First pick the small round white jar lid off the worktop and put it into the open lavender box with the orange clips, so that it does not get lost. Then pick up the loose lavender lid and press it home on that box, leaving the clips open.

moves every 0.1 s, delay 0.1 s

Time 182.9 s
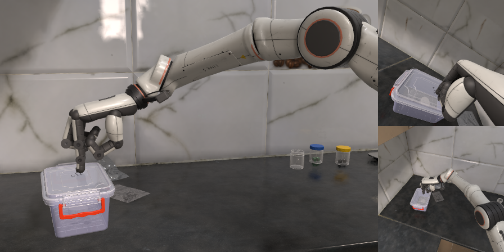C512 R443566462471594482408467478000t529562614i525567676m508562605r486557594l469555585e568497421

hold
Ri499504501
Ri499503501
R501510499
R501509499i499504501
R501501499i499503501
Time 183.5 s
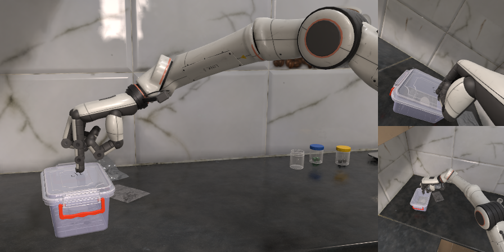C512 R443566462471594482408467478000t530562614i524568677m508562605r486557594l469555585e568497421

R501490499
R501474499
R502458499i499500500
R505452497i500498499
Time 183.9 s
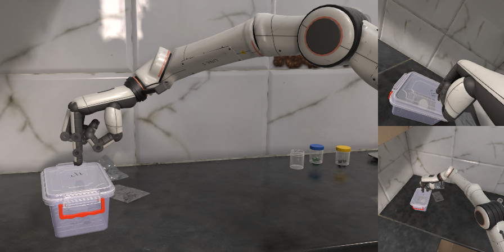C512 R443555462471594482408468478000t530562614i524570678m508562605r486557594l469555585e569495420

R509454495
R516456491
R523460488i500499500
R527464486i500500501
